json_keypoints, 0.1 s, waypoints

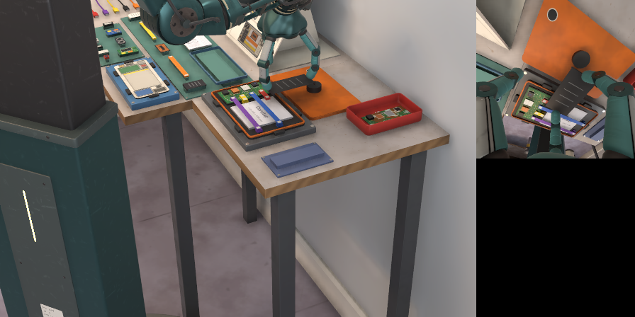R 454 -158 59, 0 0 -100, -65 -76 0, 103, tips 0 -67 152, 49 28 153, -48 28 153. Base. Camera -898 -744 836, 74 38 -56, 44 -90 -4
{"arm": {"points": [453.6, -157.6, 179.1, 493.7, -111.2, 59.0, 414.2, -204.9, 59.2], "thumb": [0.0, -66.6, 152.2], "index": [49.1, 28.3, 152.9], "middle": [-48.4, 28.0, 152.9]}, "base": [0.0, 0.0, 0.000]}

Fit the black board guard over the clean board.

{"arm": {"points": [424.6, -80.6, 176.6, 460.2, -39.9, 56.6, 388.7, -121.0, 56.6], "thumb": [0.0, -66.9, 152.3], "index": [31.0, 17.8, 151.1], "middle": [-30.0, 17.3, 150.6]}, "base": [-0.1, 0.0, 0.000]}
